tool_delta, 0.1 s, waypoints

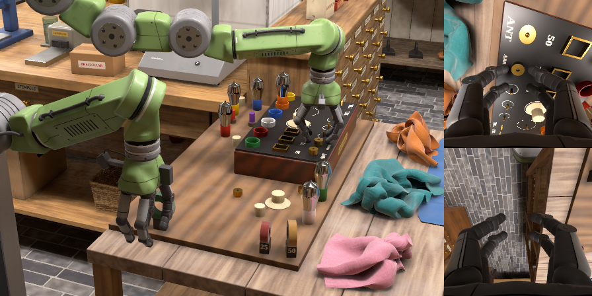R -136 669 1074, 0 100 0, 38 0 93, 40, tips 18 -28 146, 18 28 146, -18 28 146, -18 -28 146. L 235 715 1582, 1 100 7, -99 0 14, 32, tips 18 24 146, 18 -24 146, -18 -24 146, -18 24 146. Base. Camera 821, 0 43 90, 100 0 0

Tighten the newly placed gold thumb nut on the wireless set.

R500500500500500500501t500500500i500500500m500500500r500500500 L506511500494500416500t500500500i500500500m500500500r500499500 B500500500
